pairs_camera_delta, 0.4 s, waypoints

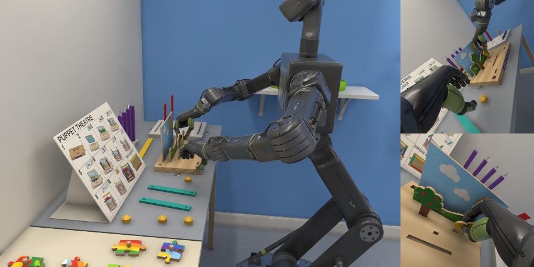R -76 12 1587, -15 94 32, -98 -19 9, 5, tips 15 36 124, 24 56 125, 7 56 125, -10 43 56, -22 42 51. L -20 102 1294, -28 68 67, 45 72 -53, 45, tips 15 -17 124, 21 -76 125, 4 -77 125, -12 -78 122, -27 -79 109. Base. Camera 1413, 2 -95 -32

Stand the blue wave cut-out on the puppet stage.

R: position x=+8 y=-47 z=+10 rotation rx=+0.0 ry=+0.0 rz=+0.0 grip=+14 thumb thumb_x=+0 thumb_y=-6 thumb_z=+0 index index_x=+0 index_y=+8 index_z=+0 middle middle_x=+0 middle_y=+8 middle_z=+0 ring ring_x=+0 ring_y=-3 ring_z=+6 little little_x=+0 little_y=-2 little_z=+5 | L: position x=+0 y=+0 z=+0 rotation rx=-0.1 ry=-0.1 rz=-0.3 grip=-1 thumb thumb_x=+0 thumb_y=+0 thumb_z=+0 index index_x=+0 index_y=+0 index_z=+0 middle middle_x=+0 middle_y=+0 middle_z=+0 ring ring_x=+0 ring_y=+0 ring_z=+0 little little_x=+0 little_y=+0 little_z=+0 | base forward=+0 left=+0 turn_left=+0.0
